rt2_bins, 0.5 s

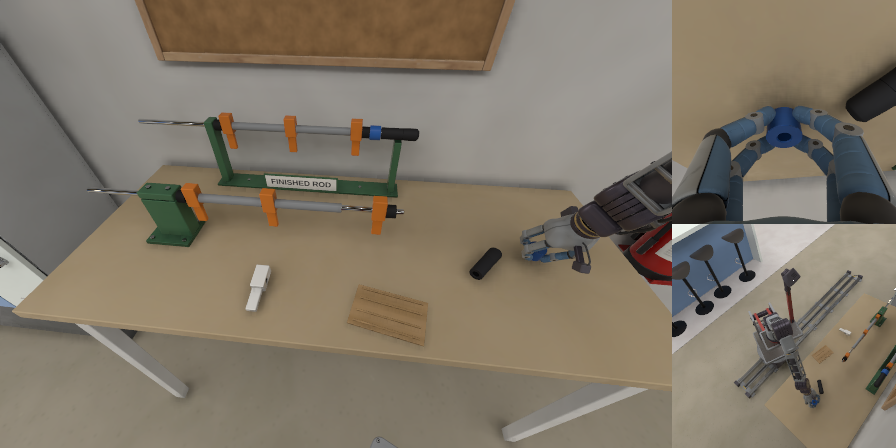R 928 20 38, 33 17 -93, -36 93 4, 18, tips 19 -16 145, 18 18 146, -18 17 145, -18 -17 145. Base. Head 30 44. Camera 292 231 561, 63 36 -69, 49 -87 0

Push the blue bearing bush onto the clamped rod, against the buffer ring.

0 101 178 159 188 164 127 249 128 128 128 128 128 128 128 128 128 128 128 128 128 128 128 128 128
